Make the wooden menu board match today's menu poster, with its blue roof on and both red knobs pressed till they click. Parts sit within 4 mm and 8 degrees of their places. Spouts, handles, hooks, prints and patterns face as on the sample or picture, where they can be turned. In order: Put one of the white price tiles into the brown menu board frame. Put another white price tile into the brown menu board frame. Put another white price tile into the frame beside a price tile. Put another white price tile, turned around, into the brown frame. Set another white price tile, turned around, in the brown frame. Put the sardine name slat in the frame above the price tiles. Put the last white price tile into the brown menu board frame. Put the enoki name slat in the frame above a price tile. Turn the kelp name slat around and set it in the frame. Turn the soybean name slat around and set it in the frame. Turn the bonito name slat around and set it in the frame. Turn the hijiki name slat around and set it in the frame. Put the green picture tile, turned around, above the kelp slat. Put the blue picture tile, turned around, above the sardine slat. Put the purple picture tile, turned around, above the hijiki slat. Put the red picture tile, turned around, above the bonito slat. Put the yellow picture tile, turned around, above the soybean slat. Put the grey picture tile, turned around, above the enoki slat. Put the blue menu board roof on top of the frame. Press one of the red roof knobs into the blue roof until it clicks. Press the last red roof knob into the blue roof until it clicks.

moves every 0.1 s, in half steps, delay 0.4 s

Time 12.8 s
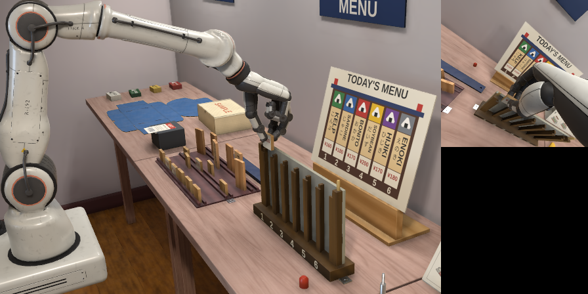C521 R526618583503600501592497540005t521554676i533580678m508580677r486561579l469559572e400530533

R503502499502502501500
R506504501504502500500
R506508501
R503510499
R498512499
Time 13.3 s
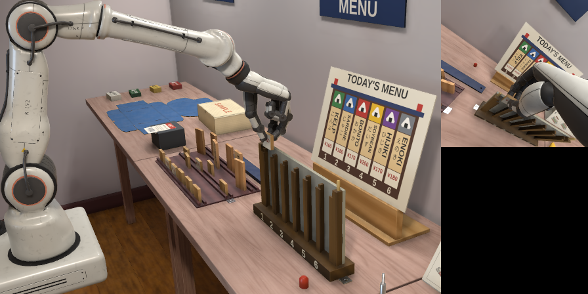C521 R526618583503600501592497540005t521554676i533580678m508580677r486561579l469559572e400530533

R498512499
R498512499
R498510499
hold
R498500499
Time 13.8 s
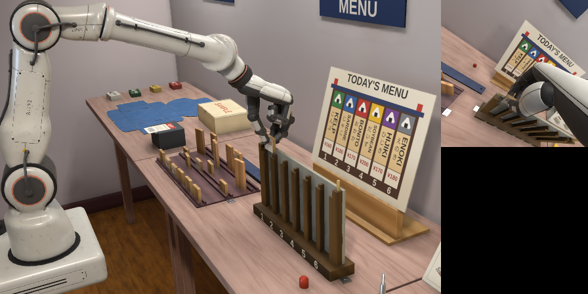C521 R527621584503600503592496539005t521554676i533580678m508580677r486561579l469559572e402531533

hold
hold
Rt501507498i499496498m500497499
R498500499t501500500i500499500m500499500
Rt500499500i500501500m500501500
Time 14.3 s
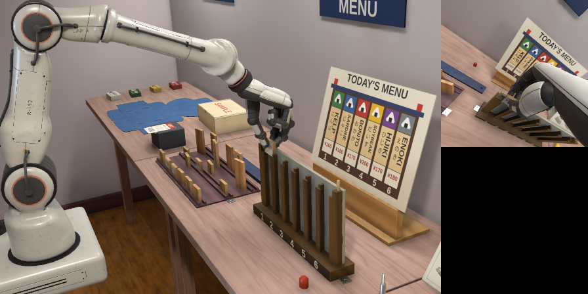C521 R527623584503600503592496539005t521554676i533580678m508580677r486561579l469559572e403531533

Rt500499500i500502500m500502500
Rt500499500i500503500m500503500
Rt500498499i500503500m500504500
Rt500492500i500508500m500510501r500498505l501498505
Rt500492500m500512501l500498505
Rm500505500r500498509l501498508
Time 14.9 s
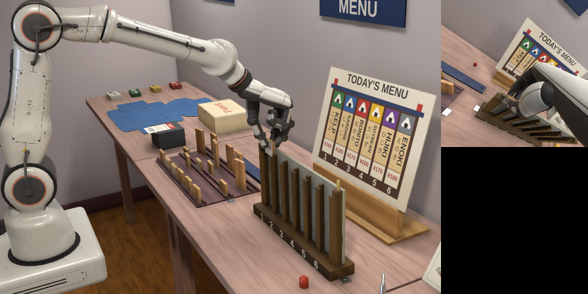C521 R527624584503600503592496539009t521551677i533581678m508581677r486561579l469559572e402531533

Rr500498507
R499494497r500500505l500500504
R497474498r500500503l500500502
R488454505i501501500r500500503l500500502
R464450523499500502500
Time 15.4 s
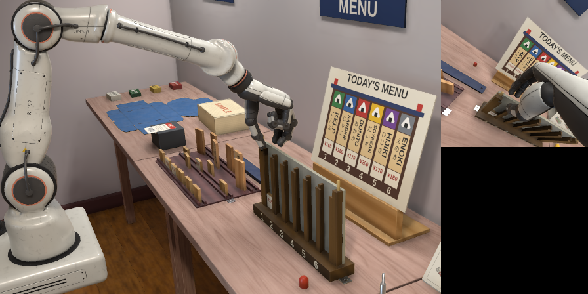C521 R527624584503600503592496539027t521543676i533590678m508593678r486559586l469557578e403531533

R438464541r500499502l501499502
R422488553
R416510561
R416526565
R419530567499498502500
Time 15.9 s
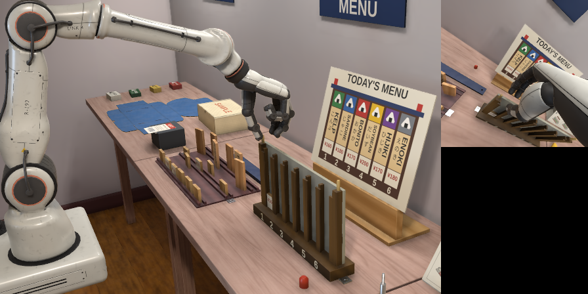C521 R524616586503600503592496539027t521543676i534591678m508591678r486558593l469556583e399530533

R424534567
R424536570
R426540571501500503500
R430542571
R432546572
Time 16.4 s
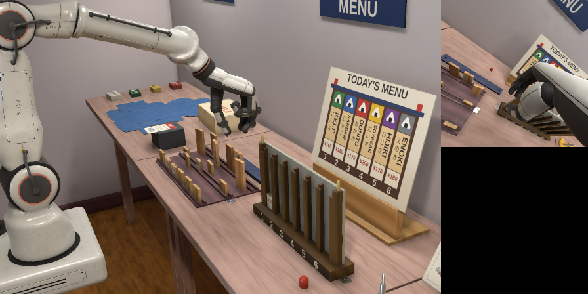C521 R503619603503600502592496539027t521543676i534591678m508591678r486557594l470555585e388529530

R434548573501498503500
R437548572
R438548571499500502500
R436548570
R435548571
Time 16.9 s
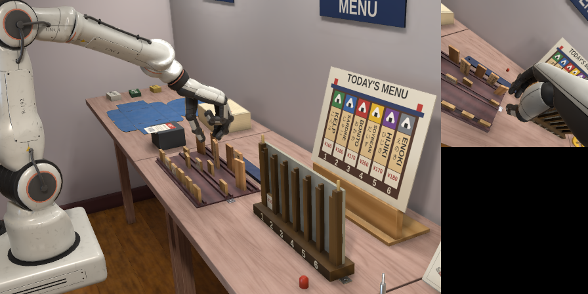C521 R483630623502600501592497539027t521543676i534591678m508591678r486557594l470555585e388529533

R437546572501498503500
R438546571
R439546569
R443542565
R456532551
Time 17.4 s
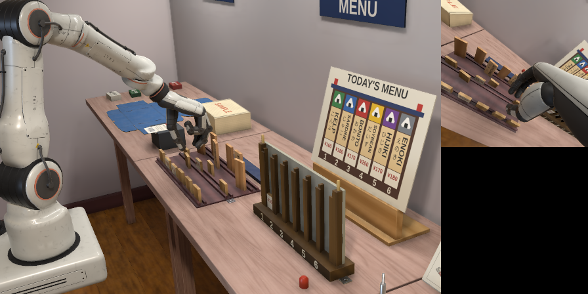C521 R466644643502600500592498540027t521543676i534591678m508591678r486557594l470555585e392531545

R470522534
R485510515
hold
hold
hold
